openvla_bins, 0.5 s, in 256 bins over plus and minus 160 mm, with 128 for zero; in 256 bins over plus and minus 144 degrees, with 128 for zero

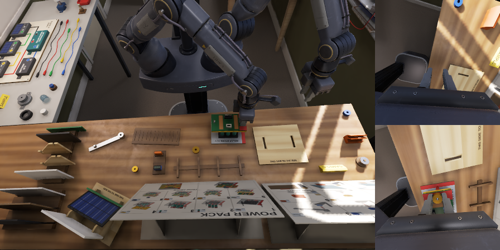R 217 -19 812, 12 48 87, -12 87 -47, 22. L 447 -114 787, 11 49 87, 17 85 -50, 27. Base. Camera 1659, -11 -49 -87

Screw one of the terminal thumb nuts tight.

128 129 128 127 125 124 86 128 128 128 128 128 128 62 128 128 128
